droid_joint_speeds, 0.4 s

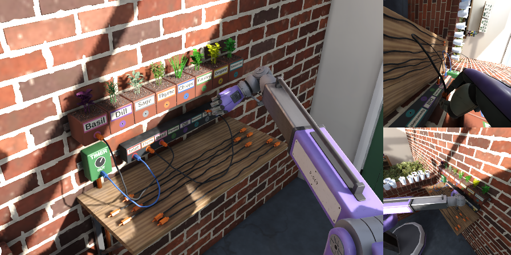R joints 36 97 233 62 -97 -155, 746 -266 183, 79 21 -58, -28 96 -3, 0, tips 17 37 122, 16 61 122, 7 32 70, -8 29 64, -17 31 57. Torso joints 571. Base. Camera -41 696 878, 58 -62 -53, -73 -68 0

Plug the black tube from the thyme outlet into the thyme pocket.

[0.00, 0.00, 0.000, 0.00, 0.00, 0.00, 1.00, 0.000, 0.000, 0.000, 0.000, 0.000, 0.000, 0.000, 0.000, 0.000, 0.000, 0.000, 0.000, 0.000, 0.000, 0.000, 0.096, 0.000, 0.000, 0.000]
